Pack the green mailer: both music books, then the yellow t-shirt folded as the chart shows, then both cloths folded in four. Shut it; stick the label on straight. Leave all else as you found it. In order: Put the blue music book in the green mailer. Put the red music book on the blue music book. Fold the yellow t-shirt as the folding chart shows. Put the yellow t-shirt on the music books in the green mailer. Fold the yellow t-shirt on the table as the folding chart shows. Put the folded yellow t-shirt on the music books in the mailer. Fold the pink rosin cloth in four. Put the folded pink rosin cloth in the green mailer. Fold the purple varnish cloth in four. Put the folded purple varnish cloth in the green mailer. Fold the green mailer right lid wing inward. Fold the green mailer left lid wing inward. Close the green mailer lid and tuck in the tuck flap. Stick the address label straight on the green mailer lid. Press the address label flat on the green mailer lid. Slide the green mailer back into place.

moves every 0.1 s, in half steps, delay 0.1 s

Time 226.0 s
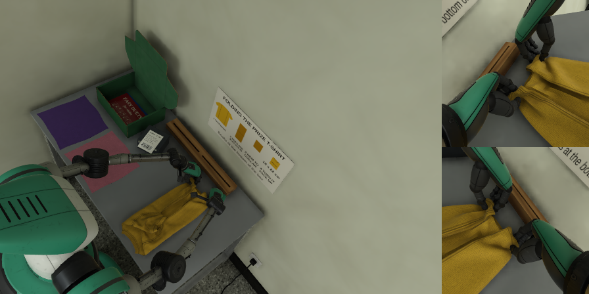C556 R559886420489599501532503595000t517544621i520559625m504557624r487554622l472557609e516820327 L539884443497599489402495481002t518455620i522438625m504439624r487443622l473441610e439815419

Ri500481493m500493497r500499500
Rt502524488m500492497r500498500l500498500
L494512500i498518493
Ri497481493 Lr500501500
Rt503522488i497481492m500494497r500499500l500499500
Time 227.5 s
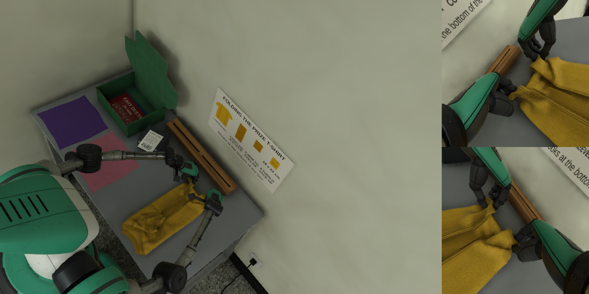C556 R556881417490599503533501594000t513547621i516560626m503553624r487550622l473552610e518826316 L535879441501599489402499481001t517455621i520438625m503440625r487445622l473443610e428817426

R483472480503500500500 L478470489501500496500
R480468480504500498500r500499500 L476468485501500496500t501477488m501510496r500501500
R475464476503502497500t505524487m501493497 L472464481501498496500i498521492l500501500
R474462472503502497500 L469462478503498497500
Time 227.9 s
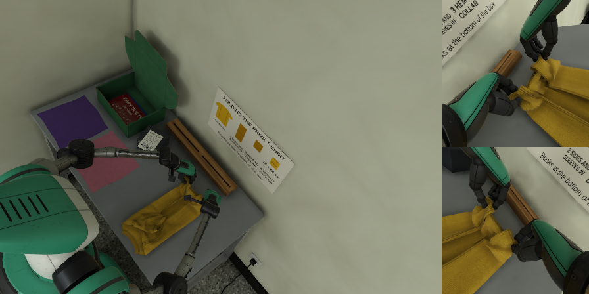C556 R552875413492599505533498594000t514547621i517560626m503553624r487550622l473552609e519829307 L531873438504599490402502481001t518455621i522439626m504440625r487446622l473444610e420817430

R471462470504500498500l500499500 L464460477503498497500r500501500
R469460468505500497500 L464460474503500497500
R469462468504502495500 L462462473503500497500
R468464467503502497500 L462464473502500494500m500510496e456490518
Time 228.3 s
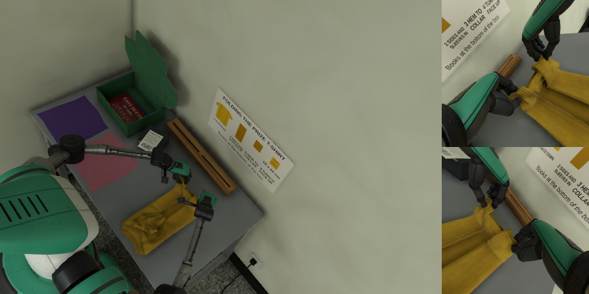C556 R546867407494599509534493594000t514547621i517560626m503553624r487549622l472551610e520831298 L524865433507599493402506480001t518455621i522439626m504441625r487447622l473445610e410816434

R465466467504500498500 L461464472502498494500
R465466467505500497500 L459466471501498496500t501476488
R463466463504502495500 L458466469503498497500r500501500l500501500
R462466462504502495500 L456464468504498495500i498522491m501510495
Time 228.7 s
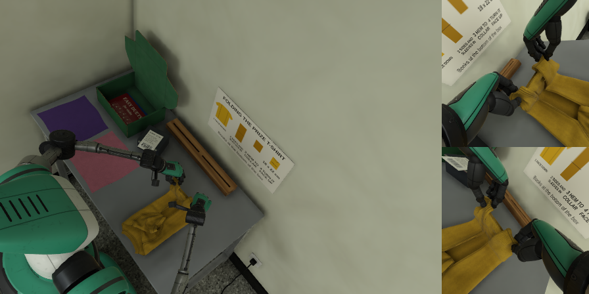C556 R538860401497599513534489593000t514547621i517560626m503553624r487549622l473551609e519833289 L516858426512599495403510479000t518455621i522439626m503441626r487447622l473445610e401815436

R459468462505502497500 L456466465502498494500m501511495
R459472462i503476490 L456472465502500494500
R459480462503500497500 L455480467503500497500
R459488462501500498500 L455488467
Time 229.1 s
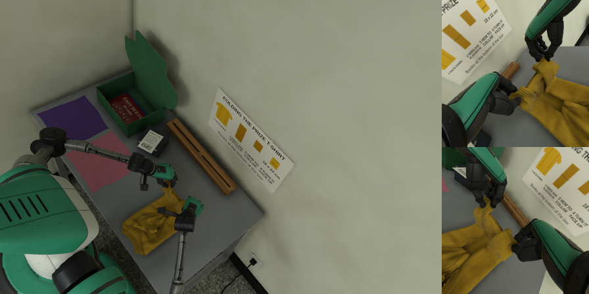C556 R530853393500599516535485592000t513547621i517560626m503553624r487549622l473551609e518833280 L508851419516599497403515479000t517455622i520438626m503441626r487447622l473446609e393814437

R459500462 L456498465
R460508461499500502500 L455508464499500502500
R459518462497500503500 L455516464497500503500e469494500
R459524462496500505500 L453522465496500505500
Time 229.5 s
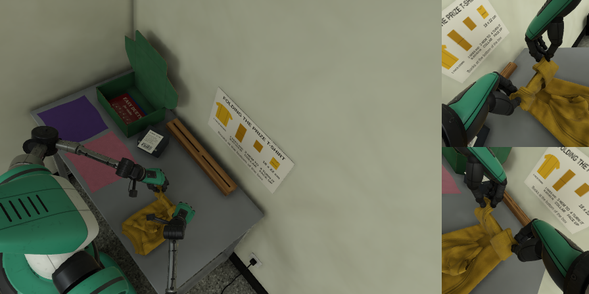C556 R521854385500599517535484592000t513547621i517560626m503553624r487549622l473551609e515834272 L499852411516599497403515479000t517455622i519438626m503441626r487447622l473446609e386813437

R459528462493500505500e490496465 L456526465495500506500
R460530463493500505500 L458530466496500507500
R463530466495500506500 L459530468496500507500
R462530468495500506500 L461530469495500506500t502476487
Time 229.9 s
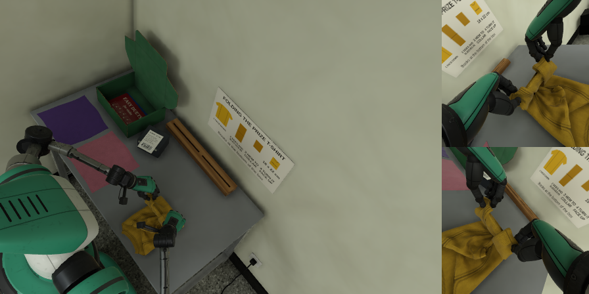C556 R512859378496599513536489593000t513547621i517560626m503553624r487549622l473551609e513834265 L490857404512599494403511478000t517455622i519438626m503441626r487447622l473446609e381814436

R466532469495500506500 L462532470495498506500
R466534469492500506500 L462534473495500509500
R468538470492500506500 L465536473495500509500
R471538473494500508500 L467536474494500508500
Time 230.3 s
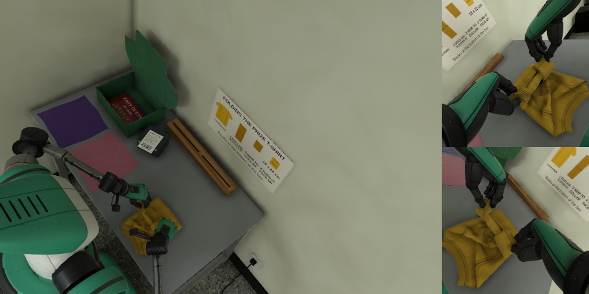C556 R505866371492599509536494593000t513547621i517560626m503553624r487549622l473551609e509834260 L483864397508599490403505478000t517455622i519438626m503441626r487447622l473446609e377815434

R474536475494500508500 L470534477494500508500
R475532476495500506500 L472532481495500506500
R478528479496500505500 L476528482496500505500
R480526480495500503500 L476526482498500506500
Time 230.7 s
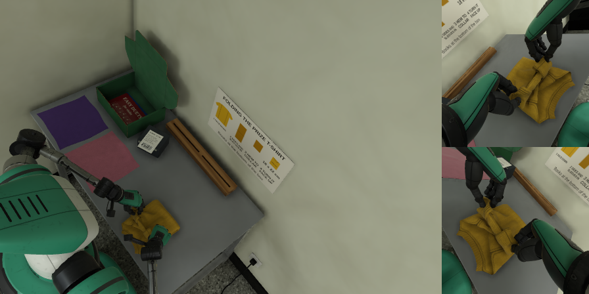C556 R499873366487599506536499593000t513547621i517560626m503553624r487549622l473551609e507833256 L477871392504599486403501478000t517455622i519438626m503441626r487447622l473446609e374817432

R482526482495500503500 L479524485498500506500
R483526483 L479524485
R485524484497500503500 L482522487497498503500
R488520487497500503500 L483518489497498503500
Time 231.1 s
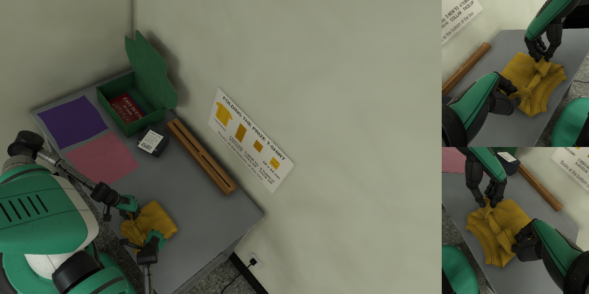C556 R494878362485599503536502593000t513547621i517560626m503553624r487549622l473551609e505833253 L472876388501599484403497478000t517455622i519438626m503441626r487447622l473446609e373818431

R491516489497500503500 L487514491497500503500
R494512492 L490512494
hold
hold
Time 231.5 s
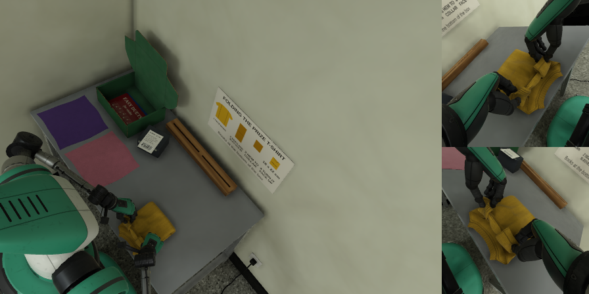C556 R492880361483599503536504593000t513547621i517560626m503553624r487549622l473551609e504833252 L470878387500599483403496478000t517455622i519438626m503441626r487447622l473446609e372818430

hold
R507502504 L505502507
R511504509 L511502509
R512504510 L512502510
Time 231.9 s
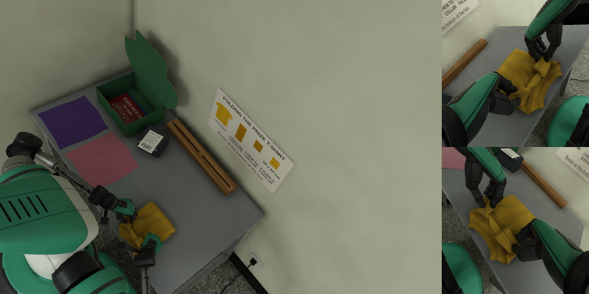C556 R493881362483599503536504593000t513547621i517560626m503553624r487549622l473551609e504834253 L471879387500598483403496478000t517455622i519438626m503441626r487447622l473446609e372819431

R511502509i503476491 L511502509
R507502504497500500500t504516493i503480493m501496498r500502500l500502500 Lt501483492i501518493m501508496r500499500l500499500
Rt503501500i504489497m501501500r500506500l500505500 L500502503500500503500t499499499i501509497m501503498r500495500l500495500
R501500498499500502500t501488503i503499499m501507501r501507500l500508500 L497502500t498510502i501502499m501499499r500492500
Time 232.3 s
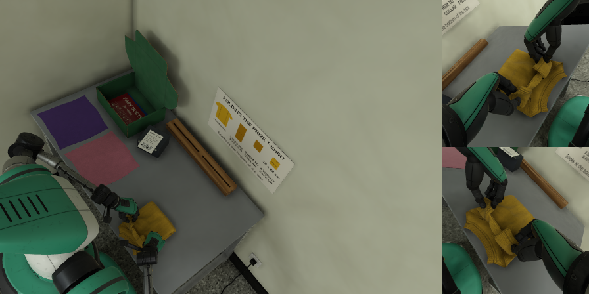C556 R494881363483599501536505593000t516545622i521560627m504554625r487553622l473554609e505834254 L473879388499598483403495478003t518457622i521439626m504441626r487445622l473443609e374819431

R500500497t500490503i501497499m500504501r500507500l500505500 L497500500499500502500t497511502l500494500
R500500497499500502500t499485502i500504499m500509501r500508500l501507500 L496498499499500502500t497513502i500498499m500496500r500494500l500494500
R498500496497500503500t500494501i501501499m500502500r500504500l500504500 L496498499497500503500t498508501i500497500l500495500
R495500496497500503500t500492500i500507499m500507500r500507500l500507500 L494500498497500503500t499506500i500495500m500495500r500495500l500494500
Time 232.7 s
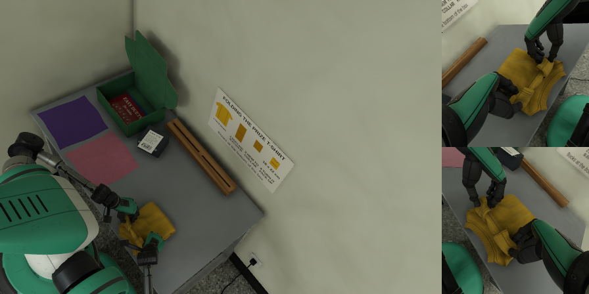C556 R494881362481598500536506593013t515532625i521560625m504561625r487560622l473561609e505834254 L472879388497598482403493478017t515470624i521438625m504438625r487438622l473437609e373819431

R495500496497500503500t500500499i500502500m500501500r500502500l499503500 L494500498496500505500t500502500m500497500
R492500494496500505500t500495500i500506501m500506500r500506500l500507500 L492500494496500505500t500502500i500496500m500496500r500496500l500495500
R491498492495502506500t500499500i500502501m500502500r500502500l500503500 L491498492495498506500t500502500i500497500r500497500
R486498488492502509500t500496500i500504500m500504500r500505500l500505500 L488498487494498508500m500498500e505494504
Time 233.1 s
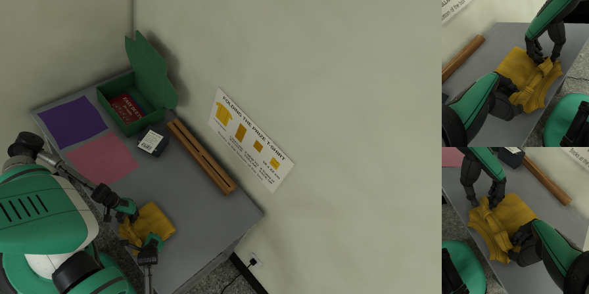C556 R492881360478597497536511593022t515528625i521565626m504565625r487566622l473567609e505834254 L470879387494597478403489477025t515473624i521433625m504433625r487433622l473431610e373818431

R480498486491502511500t500498500i500501500m500501500r500502500l500502500 L483498483491498511500t500502500i500498500m500498500r500498500l500498500
R477498483490504512500t500497500i500502500m500503500r500503500l500503500 L480498480490496512500
R476500482487506512500 L478498479490494515500
R476500482488506511500 L478500479491494513500
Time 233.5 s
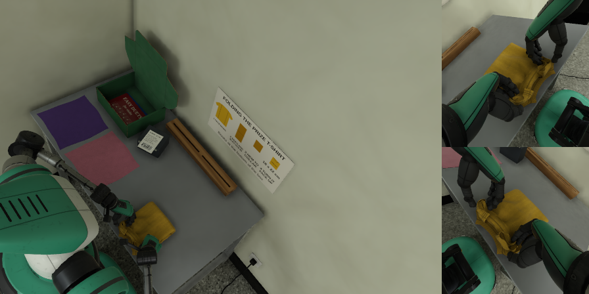C556 R488881357470595491538520591027t515526624i521567626m504568625r487568622l473570609e504834254 L466879383487595472405480476028t514474624i521432625m504432625r487431622l473429609e374818432

R476502482488504511500 L479502482491496513500
R480504483490504512500 L480504483491496513500
R483502486490504512500 L485500487491496513500
R493486486491500511500 L485486495491500511500
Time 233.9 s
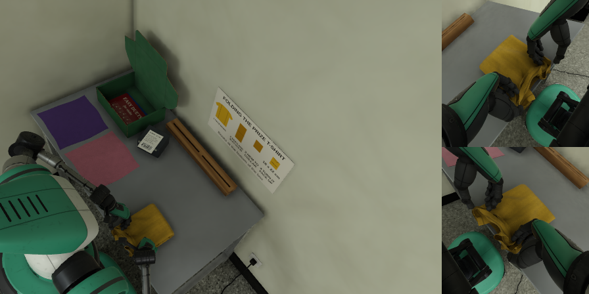C556 R483881353462591484538531587028t515526624i521568626m504569625r487569622l472571609e504835254 L461879379478591464409468475028t514474624i521432625m504432625r487431622l473429609e374818431

R505470485491496511500t500499500i500501500l500501500 L486470507489502509500t501501500
R514460483495494509500 L486460517492506506500
R521458481498492506500t500498500i500502500m500501500r500502500l500502500 L485460524495508503500t500502500i500498500m500498500r501498500l500498500
R534462482503488500500 L489462538500512497500
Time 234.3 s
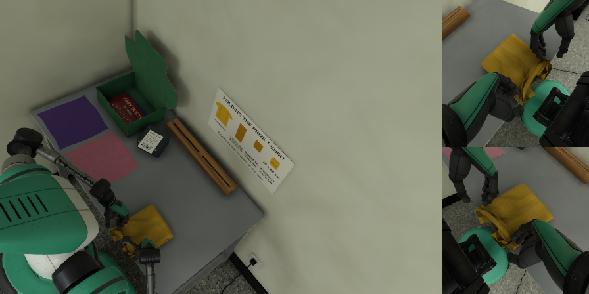C556 R486874350458589480533535587029t515525624i521569626m504569625r487569622l472572609e508831253 L458872382474588461409464479029t515475624i521431625m504431625r487431622l473429610e372813434

R550466482508486494500t500498500i500502500m500502500r500502500 L491466550505516491500t500502500i500498500m500498500r500498500l500498500
R564468484512482489500m500502500l500501500 L495468567509518487500
R574468484513478488500t500498500i500502500m500502500r500502500l500502500 L498468577509520484500t500502500i500498500m500498500r500498500l500498500
R581470488515478486500m500502500 L501470582510522482500
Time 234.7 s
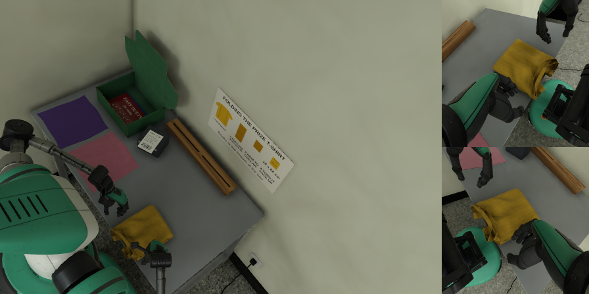C556 R498867346467593482523527593033t514523624i521571626m504571625r487571622l472573609e513821248 L457865394477592469404473490033t515477624i521429625m504429625r487429622l473427610e365802435

R583472489516478485500t501498500i500502500m500502500r500502500l500502500 L502474584513522482500t500503500i500498500m500498500r500498500l500497500
R580478489516480485500 L503478579513522482500
R572480490515482486500t500498500i500502500m500502500r500502500l500502500 L504480572511520483500t500503500i500498500m500498500r500498500l500498500
R556484493512486489500t500498500 L503484558509514487500
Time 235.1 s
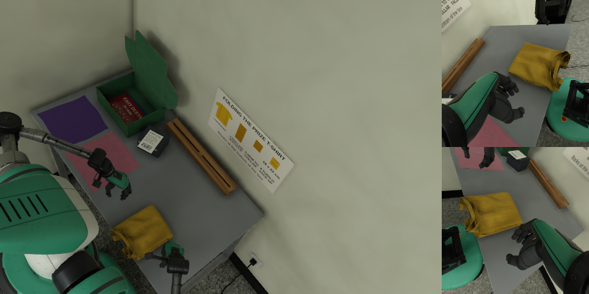C556 R515863345479597489512514598037t515521624i521573626m504573625r487574622l472575610e516810242 L458860411485597480401486503038t515480624i521427625m504427625r487426622l473424610e359794434

R539488497509490492500 L502490541506510490500
R520494498504494495500 L500496521
hold
hold
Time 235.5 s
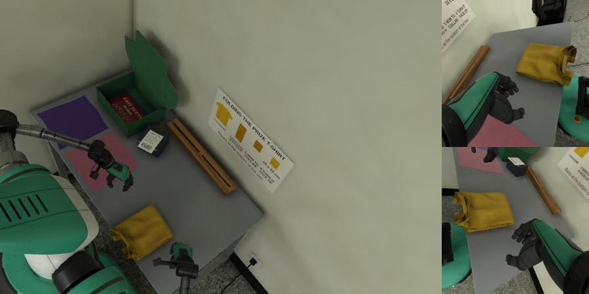C556 R521861345483598492507510599039t515520624i521574626m504574626r487575622l472576610e517807241 L458859417489598483401490507040t515481624i521426625m504426625r488425622l473424610e357792434

R500500500
L501500498t500501500i500499500m500499500r500499500l500499500
L512502495500496500500
L526504488502490501500t500502500i500498500m500498500r500498500l500498500
L540506481502484501500
L549506476502480501500i500498500m500498500r500498500l500498500
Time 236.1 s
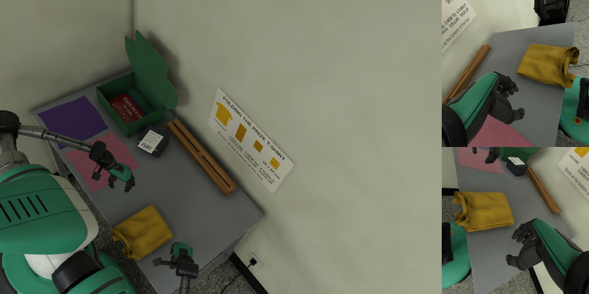C556 R521861345483598491507510599039t515520624i521574626m504574626r487575622l472576610e517807241 L462860415489598483401490503043t515482624i521424625m504424625r488424622l473422610e361796435

L557508473502478501500
L564510471502474501500t500502500i500498500m500498500r500498500l500498500
L568512469502472501500e574556505
L573514467503470503500t501502500i500498500m500498500r500498500l500498500
